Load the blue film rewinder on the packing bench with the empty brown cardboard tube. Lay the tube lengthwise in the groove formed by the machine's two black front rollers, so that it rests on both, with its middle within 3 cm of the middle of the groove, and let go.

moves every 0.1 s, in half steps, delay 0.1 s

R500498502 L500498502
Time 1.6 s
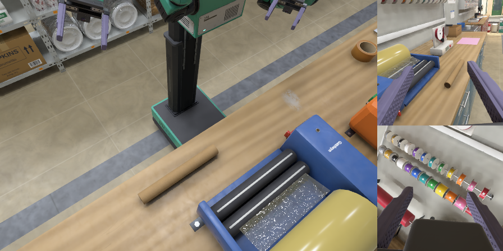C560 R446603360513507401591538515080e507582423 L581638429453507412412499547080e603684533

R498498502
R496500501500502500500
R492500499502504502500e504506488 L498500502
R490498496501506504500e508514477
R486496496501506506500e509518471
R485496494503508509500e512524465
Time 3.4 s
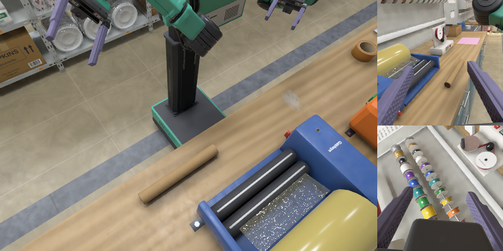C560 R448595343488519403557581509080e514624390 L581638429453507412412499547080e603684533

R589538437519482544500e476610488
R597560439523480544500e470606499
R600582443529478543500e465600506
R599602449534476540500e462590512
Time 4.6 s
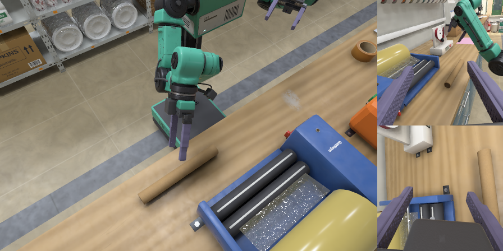C560 R501663321491575435464559573080e489678399 L581638429453507412412499547080e603684533

R520620542538478516500e462516520
R513600543532482513500e469510517
R506576537527486508500e476506512
R501554529519490505500e483504507
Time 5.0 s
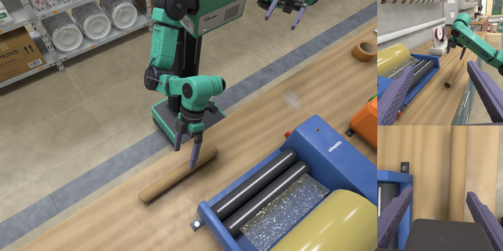C560 R505692330488590458445529578080e479682405 L581638429453507412412499547080e603684533

R499530518512494504500e491502505
R498510510e498500502
R499500504
hold
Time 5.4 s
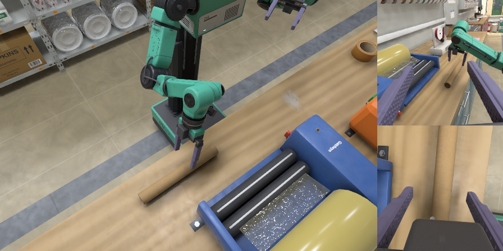C560 R505698333488593464442522578080e478683405 L581638429453507412412499547080e603684533

hold
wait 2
R497496504
hold
hold
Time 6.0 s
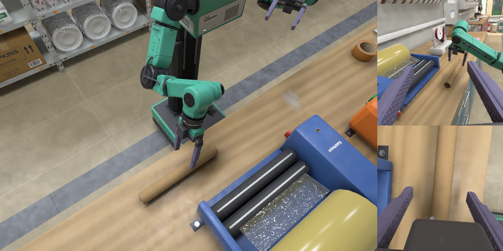C560 R505698333488593464442523578080e478683405 L581638429453507412412499547080e603684533

hold
R498508500500500500480
R496520497
R493534495
R491542491
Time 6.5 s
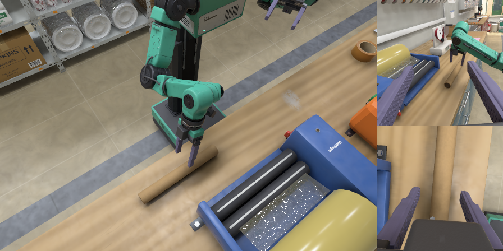C560 R505700332488593464442522578060e477683406 L581638429453507412412499547080e603684533

R492548487500502498500
R492550487
R492548487
R494544487
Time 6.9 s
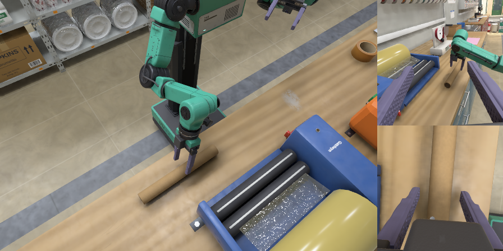C560 R503711330488593465443522579060e476685409 L581638429453507412412499547080e603684533

R496534489
R495524491
R497512495
hold
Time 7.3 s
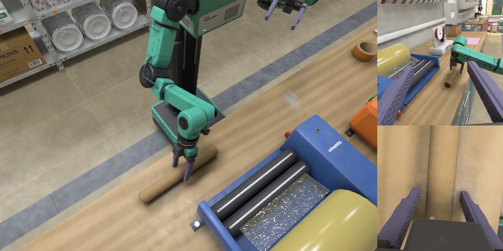C560 R502719327488593465443522579060e476686410 L581638429453507412412499547080e603684533

hold
R500498502500500500460
R500498502500500500460
R500498502500500500460
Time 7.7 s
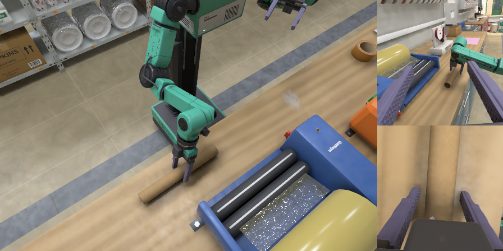C560 R502719326488593465443522579058e476686410 L581638429453507412412499547080e603684533

R500498502500500500490
R500498502500500500490
R500498502500500500490
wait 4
R500486502
R502470502
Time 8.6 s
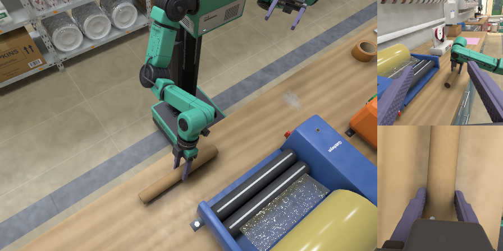C560 R502719326488593465443522579041e476686409 L581638429453507412412499547080e603684533

R510450504498500500500e503488484
R521436505e510484477
R539428508498500498500
R555426511497500495500
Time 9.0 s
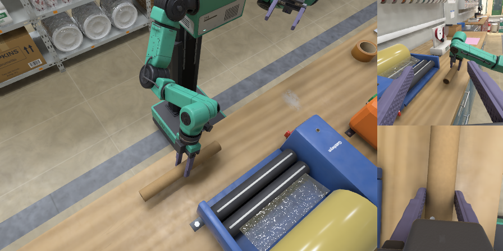C560 R505710327488593464443523579041e477684407 L581638429453507412412499547080e603684533

R571432513495500495500
R579442515493500495500
R585452516493500495500
R587458516493500495500
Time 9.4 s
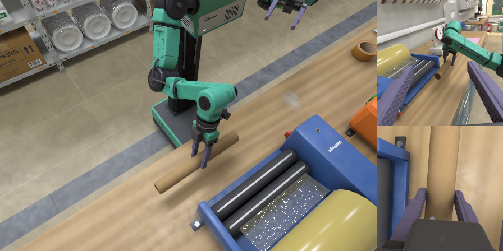C560 R519696329491592461444528578041e487681402 L581638429453507412412499547080e603684533

R591466517493498495500
R590474519493498493500
R582480517495500495500e545486495
R570488515497500495500
